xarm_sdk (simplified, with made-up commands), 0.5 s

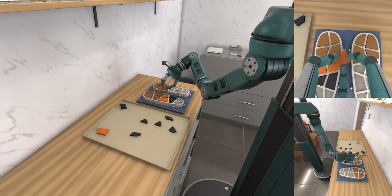R 406 -454 99, 50 -13 -85, -66 -70 -28, 29, tips 0 -22 152, 20 12 152, -20 11 152. Base. Camera 416 602 622, 9 -85 -51, -99 -11 1
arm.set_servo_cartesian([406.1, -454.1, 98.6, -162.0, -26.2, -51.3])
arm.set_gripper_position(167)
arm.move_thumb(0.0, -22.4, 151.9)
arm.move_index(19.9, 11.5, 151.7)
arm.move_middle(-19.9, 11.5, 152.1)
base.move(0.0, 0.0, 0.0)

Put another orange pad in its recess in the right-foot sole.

arm.set_servo_cartesian([358.7, -501.6, 68.9, -165.5, -2.8, -83.2])
arm.set_gripper_position(77)
arm.move_thumb(0.0, -15.4, 149.9)
arm.move_index(12.8, 5.5, 148.6)
arm.move_middle(-11.9, 5.5, 148.0)
base.move(0.1, 0.0, 0.0)
